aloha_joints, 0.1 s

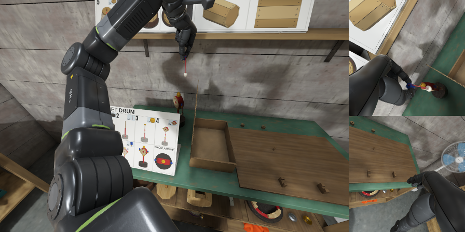R joints 85 54 -61 128 66 -98 66, 419 -196 277, 0 0 -100, 100 0 0, 96, tips 15 -12 123, 21 106 124, 4 106 125, -13 107 122, -28 104 102. L joints 140 66 -96 97 80 -100 33, 434 424 480, 3 18 -98, -97 -23 -7, 3, tips 16 -33 124, 17 -57 126, 7 -45 63, -10 -43 56, -22 -42 51. Torso joints 316. Base. Head 48 38. Camera 61 65 598, 51 58 -63, 74 -67 -2
[2.442, 1.150, -1.682, 1.685, 1.389, -1.741, 0.579, 0.03, 0.016, -0.033, 0.124, 0.017, -0.057, 0.126, 0.007, -0.045, 0.063, -0.010, -0.043, 0.056, -0.022, -0.042, 0.051, 1.479, 0.945, -1.066, 2.233, 1.151, -1.710, 1.147, 1.00, 0.015, -0.012, 0.123, 0.021, 0.106, 0.124, 0.004, 0.106, 0.125, -0.013, 0.107, 0.122, -0.028, 0.104, 0.102, 0.316, 0.000, 0.000, 0.000, 0.837, 0.663]

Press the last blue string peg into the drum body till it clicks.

[2.442, 1.150, -1.682, 1.685, 1.389, -1.741, 0.580, 0.00, 0.018, -0.046, 0.120, 0.018, -0.044, 0.121, 0.007, -0.045, 0.063, -0.011, -0.043, 0.056, -0.022, -0.042, 0.051, 1.479, 0.945, -1.066, 2.233, 1.151, -1.710, 1.147, 1.00, 0.015, -0.012, 0.123, 0.021, 0.106, 0.124, 0.004, 0.106, 0.125, -0.013, 0.107, 0.122, -0.028, 0.104, 0.102, 0.316, 0.000, 0.000, 0.000, 0.836, 0.663]
